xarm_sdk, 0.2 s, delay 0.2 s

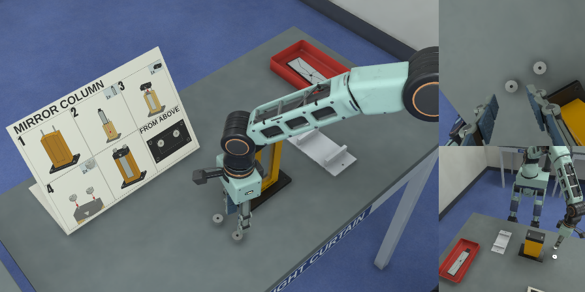R 559 298 97, 0 -1 -100, 95 -32 1, 47. Base. Camera 85 799 1128, 48 -45 -75, -69 -73 0
arm.set_servo_cartesian([559.4, 298.5, 97.3, 179.7, 0.3, 71.5])
arm.set_gripper_position(290)
base.move(0.0, 0.0, 0.0)

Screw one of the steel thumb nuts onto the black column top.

arm.set_servo_cartesian([559.4, 298.5, 60.9, 179.7, 0.0, 77.6])
arm.set_gripper_position(272)
